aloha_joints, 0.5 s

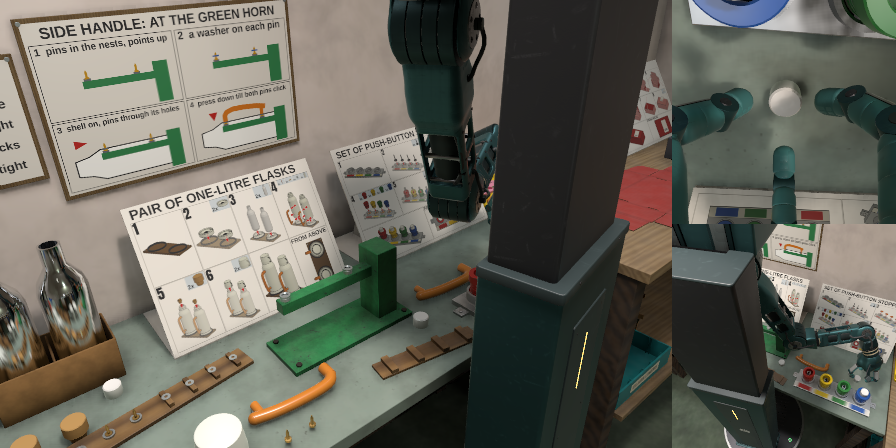R joints 75 20 82 -31 -77 -128, 144 -456 801, 0 0 -100, 60 80 0, 52, tips 0 -34 153, 30 17 153, -30 17 152. Torso joints 684. Base. Camera -327 627 1391, 63 -64 -44, -73 -68 -5
[1.307, 0.351, 1.436, -0.550, -1.348, -2.234, 0.35, 0.000, -0.034, 0.153, 0.030, 0.017, 0.153, -0.030, 0.017, 0.152, 0.684, 0.000, 0.000, 0.000]

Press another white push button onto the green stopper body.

[1.301, 0.354, 1.361, -0.564, -1.293, -2.184, 0.31, 0.000, -0.030, 0.153, 0.026, 0.015, 0.153, -0.027, 0.016, 0.152, 0.684, 0.000, 0.000, 0.000]
